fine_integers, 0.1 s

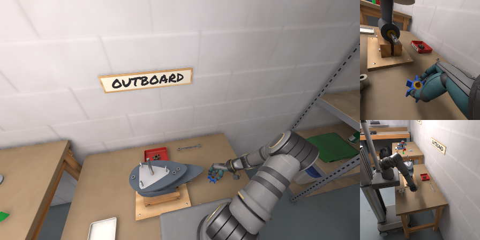R 324 -107 76, -28 37 -88, 80 59 0, 12, tips 13 22 104, 13 55 105, 6 38 53. Base. Head -12 44. Camera 20 141 850, 70 -15 -69, -21 -98 0
32449,-10674,7567,-12134,-23999,-2966,1198,1266,2176,10412,1255,5513,10506,560,3754,5296,0,0,0,-2083,7680

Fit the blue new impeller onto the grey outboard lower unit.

32797,-10664,7960,-12299,-23967,-3034,0,1461,4028,9829,1561,3688,9881,560,3757,5283,18,-16,-1,-2070,7675
